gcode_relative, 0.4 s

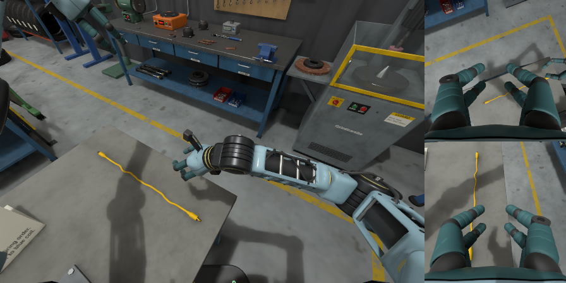R 428 86 160, 39 61 -69, 84 -55 -1, 34, tips 19 -25 131, 19 25 131, -19 25 131, -19 -25 131. L 644 275 426, 29 -39 -87, -80 -60 0, 34, tips 19 25 131, 19 -25 131, -19 -25 131, -19 25 131. Base. Head 0 49. Camera 142 4 587, 65 0 -76, 0 -100 0

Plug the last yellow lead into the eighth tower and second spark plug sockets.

T1 G91 G1 X-3.2 Y-1.0 Z1.4 A0.0 B-0.2 C0.0 S33.7
T2 G91 G1 X-5.1 Y-1.6 Z1.6 A0.0 B-0.2 C0.0 S33.7
M100 (base) -0.8 0.0 0.0
